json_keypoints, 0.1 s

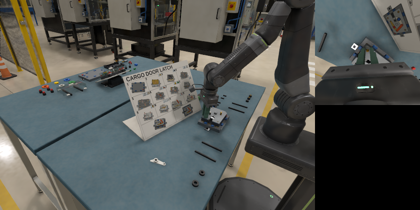R 386 148 58, 0 0 -100, 70 -72 0, 14. Base. Camera 141 887 553, 51 -69 -52, -80 -60 2
{"arm": {"points": [386.6, 148.2, 178.2, 374.3, 159.8, 58.2, 397.7, 135.8, 58.1]}, "base": [0.0, 0.0, 0.000]}

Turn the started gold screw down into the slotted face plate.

{"arm": {"points": [386.5, 148.1, 178.2, 378.0, 155.9, 58.2, 393.9, 139.6, 58.2]}, "base": [0.1, -0.1, 0.000]}
